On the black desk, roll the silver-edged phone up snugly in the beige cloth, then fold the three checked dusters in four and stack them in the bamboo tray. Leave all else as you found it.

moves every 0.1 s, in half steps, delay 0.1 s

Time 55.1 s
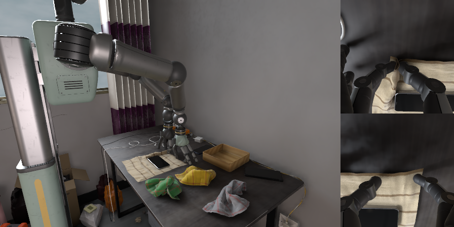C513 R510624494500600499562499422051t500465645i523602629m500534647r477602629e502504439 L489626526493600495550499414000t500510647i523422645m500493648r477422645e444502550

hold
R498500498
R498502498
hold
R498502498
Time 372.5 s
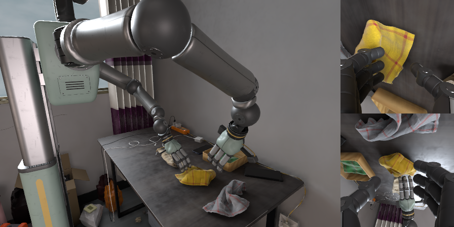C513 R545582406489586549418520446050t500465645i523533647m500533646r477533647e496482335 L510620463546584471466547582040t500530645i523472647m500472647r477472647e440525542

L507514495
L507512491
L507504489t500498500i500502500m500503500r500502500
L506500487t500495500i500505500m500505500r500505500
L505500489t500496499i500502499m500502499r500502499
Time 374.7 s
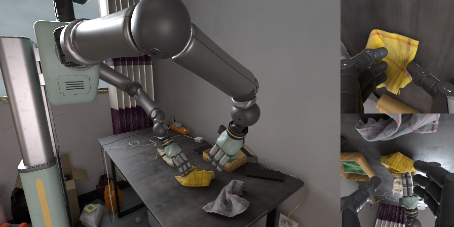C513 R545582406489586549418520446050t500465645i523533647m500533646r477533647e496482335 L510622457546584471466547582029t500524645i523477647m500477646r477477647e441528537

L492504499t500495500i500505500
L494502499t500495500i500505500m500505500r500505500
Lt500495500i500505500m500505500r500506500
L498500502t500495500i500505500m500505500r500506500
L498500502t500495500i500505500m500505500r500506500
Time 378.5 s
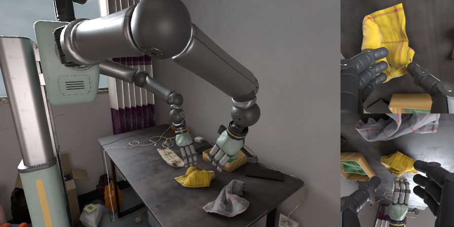C513 R545582406489586549418520446050t500465645i523533647m500533646r477533647e496482335 L518611460521596482484522596029t500525645i523477647m500477647r477477647e456512523

L498498502502502500500
hold
hold
L498494498498498500500t500502500i500498500m500498500r500498500
L499492494t500506500i500494500m500494500r500495500
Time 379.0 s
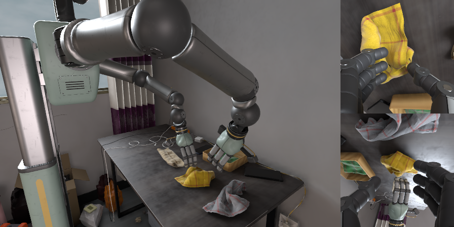C513 R545582406489586549418520446050t500465645i523533647m500533646r477533647e496482335 L518611460520596482484521596030t500525645i523477647m500477647r477476647e456511523

L499490492498496500500t500509500i500491500m500491500r500492500
L501488490496494502500t500511500i500489500m500489500r500489500
L500488486496494502500t500512500i500488500m500488500r500488500
L500490484494492501500
L500490480494492501500r500495500
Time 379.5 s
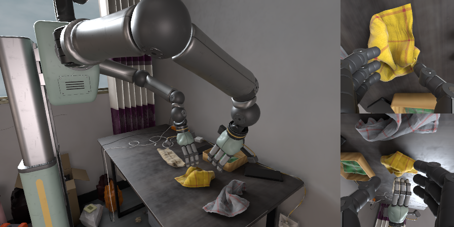C513 R545582406489586549418520446050t500465645i523533647m500533646r477533647e496482335 L519609456520596480479525594057t500538645i523463647m500463647r477463647e457511521

L502492482494490503500
L500494482492490503500
L500496482492490501500
L500498482494492501500
L500502482496494502500
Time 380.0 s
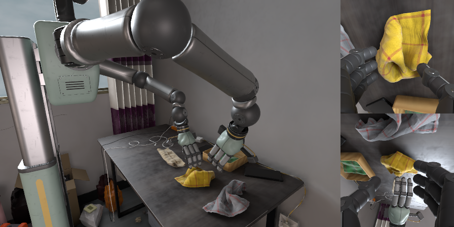C513 R545582406489586549418520446050t500465645i523533647m500533646r477533647e496482335 L520608451520595475470530590061t500540645i523461647m500461647r477461647e457513519

L500508482
L500512484
L499514490
L497516494
L496518496
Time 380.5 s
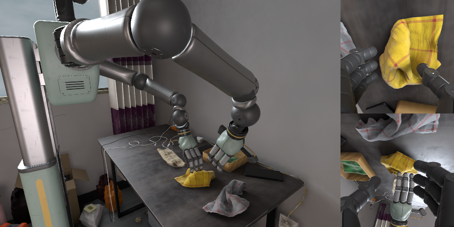C513 R545582406489586549418520446050t500465645i523533647m500533646r477533647e496482335 L520612447520595475469531590061t500540645i523461647m500461647r477461647e457516515

L496520498
L498520498
L498518498
L498516500
L496516500
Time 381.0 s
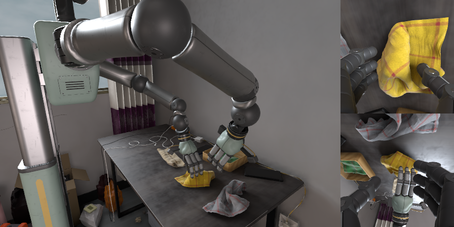C513 R545582406489586549418520446050t500465645i523533647m500533646r477533647e496482335 L521617446520595475469531590061t500540645i523461647m500461647r477461647e456519512

L498512500
L498508502
hold
hold
hold
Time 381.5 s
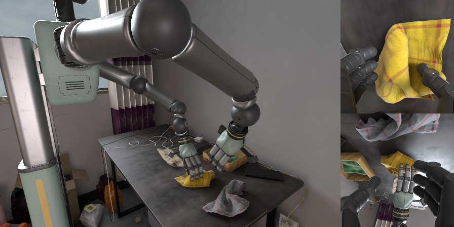C513 R545582406489586549418520446050t500465645i523533647m500533646r477533647e496482335 L520620446520595475469531590061t500540645i523461647m500461647r477461647e455520510

Lt500496500i500503500m500504500r500504500
Lt500495500i500505500m500505500r500505500
Lm500505500r500505500
Lt500495500i500505500m500505500r500505500
Lt500495500i500505500m500505500r500505500
Lt500494500i500505500m500505500r500505500
Lt500494500i500505500m500506500r500505500
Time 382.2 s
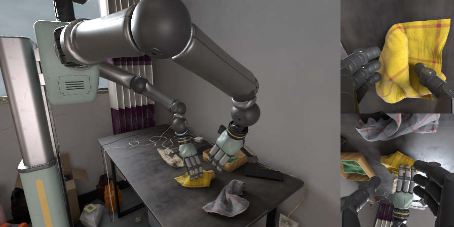C513 R545582406489586549418520446050t500465645i523533647m500533646r477533647e496482335 L521620446520595475469531590048t500534645i523468647m500468647r477468647e455520510

Lt500494500i500505500m500506500r500505500
Lt500494500i500505500m500506500r500505500
Lt500494500i500505500m500506500r500506500
Lt500494500i500505500m500506500r500505500
Lt500494500i500505500m500506500r500506500
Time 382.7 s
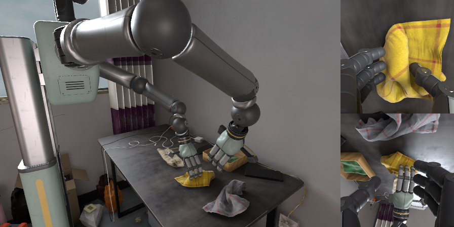C513 R545582406489586549418520446050t500465645i523533647m500533646r477533647e496482335 L521620446520595475469531590032t500526645i523475647m500477647r477476647e455520510

Lt500494500i500505500m500506500r500506500
Lt500494500i500505500m500506500r500506500
Lt500494500i500505500m500506500r500506500
Lt500494500i500505500m500506500r500506500
Lt500494500i500505500m500506500r500506500
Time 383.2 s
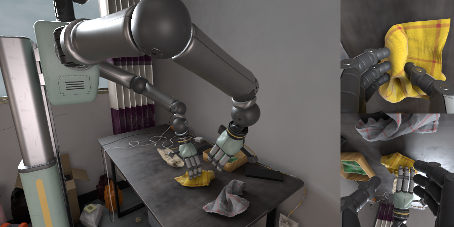C513 R545582406489586549418520446050t500465645i523533647m500533646r477533647e496482335 L521620446520595475469531590015t500518645i523482647m500485647r477484647e455520510

Lt500494500i500505500m500506500r500506500
Lt500494500i500505500m500506500r500506500
Lt500494500i500505500m500506500r500506500
Lt500494500i500505500m500506500r500506500
Lt500494500i500505500m500507500r500506500
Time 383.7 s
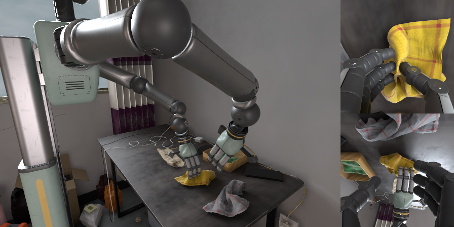C513 R545582406489586549418520446050t500465645i523533647m500533646r477533647e496482335 L521620446520595475469531590000t500510646i523490647m500493648r477493647e455520510

Lt500493499i500505500m500507499r500506499
Lt500497498i500506499m500504498r500505499
Li500506500
Lt500497498i500505500
Lt500496498i500499500m500505498r500501500
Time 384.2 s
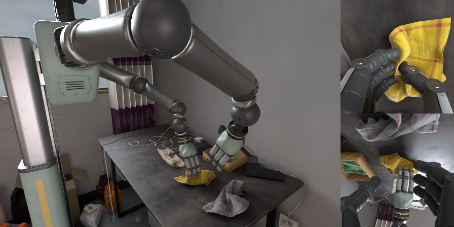C513 R545582406489586549418520446050t500465645i523533647m500533646r477533647e496482335 L521620446520595475469531590000t500510646i523496647m500493648r477499647e455520510

Lt500493497i500500499m500507497r500501499
Lt500489496i500501499m500508497r500503499
Lt500488495i500503498m500509496r500504498
hold
hold
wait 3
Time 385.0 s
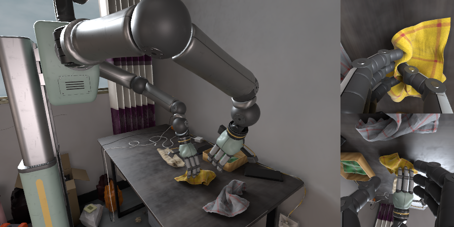C513 R545582406489586549418520446050t500465645i523533647m500533646r477533647e496482335 L521620446520595475469531590000t500508646i523499645m500492648r477502645e455520510

hold
Rt500502500i500498500m500498500r500497500 L498490502
R496500500502500500500i500499500m500499500r500499500 L496482502
R494500499504498502500t500504499i500498499m500498500r500498499 L496474504502502500500
R494502499506498505500t500502500i500498500r500498500 L496466504
R494504499507498505500t500501500i500499500m500500501r500499500 L495456506504504502500e514470504
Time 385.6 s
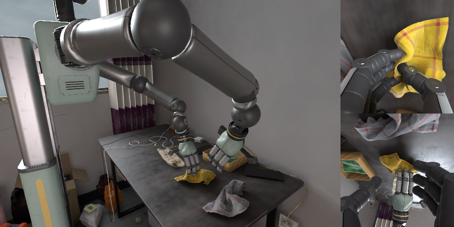C513 R545582406488585551418520446046t500467645i523531646m500531646r477531647e496482335 L520616447520595475469530590000t500508646i523499645m500491648r477502645e456517513

R492504499507498505500t500503500i500498500m500499500r500498500 L493450505506506503500e514464504
R492504501509498505500t500501500i500499500 L491440507506506501500e513462510
R492504503511498505500t500501500r500499500 L488434513506508503500
R488506503511498507500t500505499i500498500m500497500r500497500 L486432517508514503500
R489506505509496507500t500501500i500500501m500499500r500499500 L486430519512520501500
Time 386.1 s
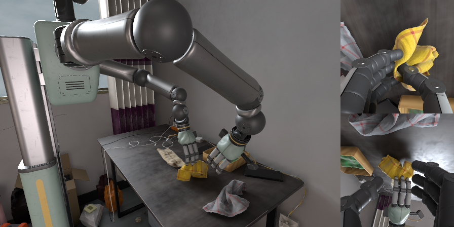C513 R543584406482580558418521446044t500469645i523530646m500530647r477529647e497484336 L519601449517596479475525594000t500508646i523499645m500491648r477502645e459507517

R487506509509496507500t500504500i500498500m500498500r500498500 L484432520514524502500
R485504512509498505500t500499500r500500501 L479430522514524502500
R482504516509498505500r500500501 L477432526512526501500
R482504518509498507500t500499500r500501500 L477432530512526501500e509440509
R482504520507498507500r500500499 L476436532514526502500e510426503
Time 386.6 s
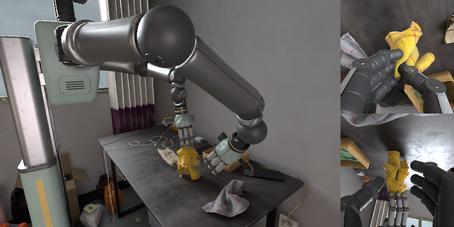C513 R540586409476573564418520446040t500471645i523528647m500528647r477528647e498487337 L514582455512598487497513599000t500508646i523499645m500491648r477502645e462492521

R482504520507498507500 L477440530514526502500e506416501
R482502520509498507500 L477444530514528502500e502414500
R482504520509498507500 L477448530514528502500e499416492
R482504520509498505500 L477454528514526500500e494428497
R482504520507498505500 L479458528513526495500e492440497
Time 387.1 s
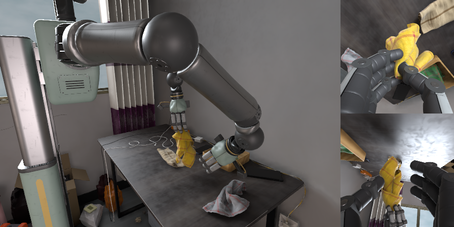C513 R535588415469566569418519446040t500470645i523528647m500528647r477528646e499489340 L508567464509600498522500598000t500508645i523499645m500491648r477502645e461470522

R482502520506500505500 L481460526513526493500e488438501
R481502522507500505500 L479460528513526493500e488444501
R482502520507498505500 L479464528513526493500e487456505
R482502520506498505500 L481466526513526493500
R483504522506498505500 L481470526513524495500
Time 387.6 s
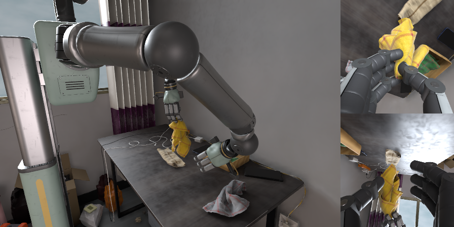C513 R531589420465559573418518446040t500470645i523528647m500528647r477528646e500492341 L503557471516599507545487589000t500508645i523499645m500491648r477502645e457456524

R483502522507498505500 L481472524513524495500
R486500519506500505500 L484478520511522495500
R486502517504500504500 L486482519509518495500
R487502513504500502500 L488488515507514495500
R489500511504500502500 L488490513506512497500
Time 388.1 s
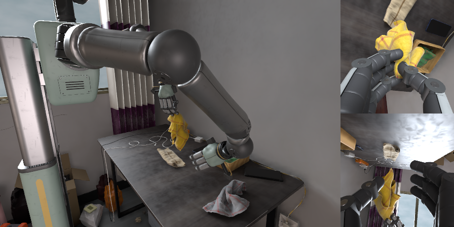C513 R527590425462554575418517446040t500470645i523528647m500528647r477528646e501495343 L500551477522597513560476576000t500508645i523499645m500491648r477502645e454449527

R493498509 L491492509504510498500
R495498507502500500500 L493494507502506498500
hold
hold
hold
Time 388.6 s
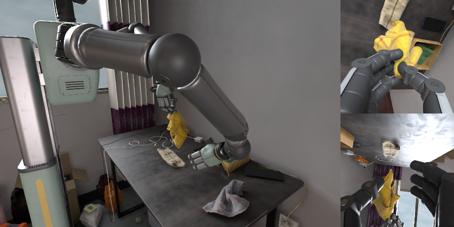C513 R526590427461552576418517446040t500470645i523528647m500528647r477528646e501495343 L499550478525596514565473571000t500508645i523499645m500491648r477502645e453448528

hold
hold
B493500500
B478500500
B463500500
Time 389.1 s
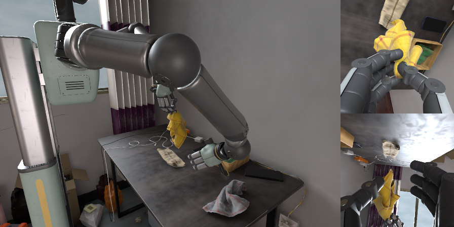C513 R525590427461552576418517446040t500470645i523528647m500528647r477528646e498495341 L498550478524596514565473572000t500508645i523499645m500491648r477502645e450448526

B454500500
B455500500
R498498500500500500500 B463500500
L507504507500500500500 B480500500
hold
